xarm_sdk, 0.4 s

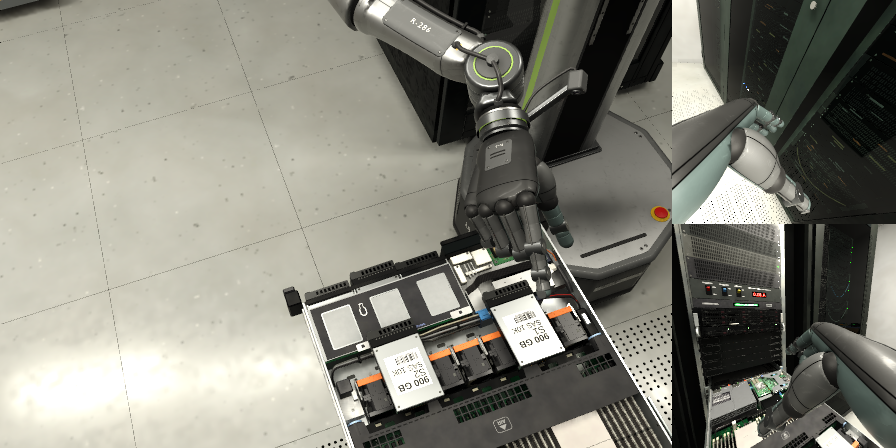R 508 -531 1040, 76 17 -63, 55 -67 49, 80, tips 18 -13 147, 19 119 149, 7 52 88, -12 48 79, -25 46 71. L 646 314 952, 69 -41 -60, -42 -90 14, 114, tips 18 13 147, 25 -124 148, 5 -124 149, -15 -125 145, -33 -123 122. Camera 781 -861 1741, -50 13 -86, 32 94 -5
right.set_servo_cartesian([508.4, -531.2, 1039.5, 141.7, -37.0, 65.0])
right.set_gripper_position(599)
right.move_thumb(17.9, -12.9, 146.9)
right.move_index(18.5, 119.0, 149.4)
right.move_middle(7.1, 51.8, 88.2)
right.move_ring(-11.9, 47.8, 78.8)
right.move_little(-25.3, 46.4, 71.1)
left.set_servo_cartesian([646.5, 313.9, 952.1, 167.0, -52.3, -14.7])
left.set_gripper_position(850)
left.move_thumb(17.9, 12.6, 147.0)
left.move_index(25.1, -124.1, 148.4)
left.move_middle(4.8, -124.5, 149.1)
left.move_ring(-14.9, -125.3, 144.6)
left.move_little(-33.4, -122.9, 122.4)

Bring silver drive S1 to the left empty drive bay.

right.set_servo_cartesian([517.7, -510.4, 1030.9, 131.2, -6.8, 89.2])
right.move_thumb(17.7, -12.6, 147.0)
right.move_index(18.4, 124.1, 147.4)
right.move_middle(7.0, 51.8, 88.1)
right.move_ring(-12.0, 47.9, 78.8)
right.move_little(-24.8, 46.7, 71.2)
left.set_servo_cartesian([646.4, 314.0, 952.1, 166.9, -52.4, -14.6])
